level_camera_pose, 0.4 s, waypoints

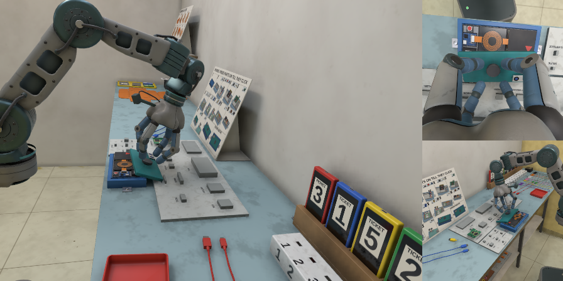R -141 320 798, -33 94 -9, 38 21 90, 50, tips 0 -35 158, 35 0 158, 0 34 158, -35 0 158. Camera 389, 3 31 95, 99 -11 0
R465580450467594491538521590050t500500500i500500500m500500500r500500500

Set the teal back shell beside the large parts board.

R464585449466594491538522590050t500501500
